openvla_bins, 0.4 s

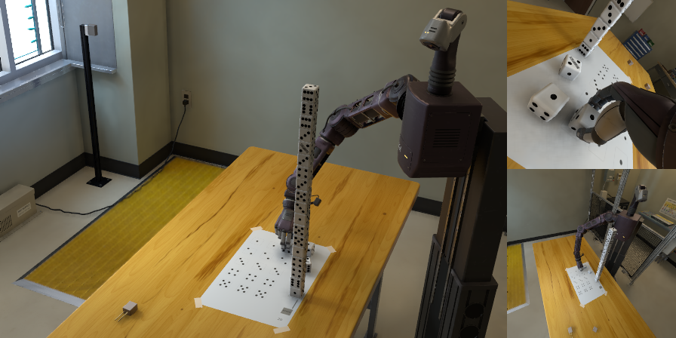R 117 250 2160, -2 88 47, -38 42 -82, 33, tips 13 15 105, 20 61 106, 6 61 105, -9 34 49, -18 33 44. Base. Camera 1261, 2 -88 -47

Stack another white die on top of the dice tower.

127 79 99 129 126 128 56 128 128 128 128 128 128 128 128 128 128 129 127 128 129 128 128 128 128
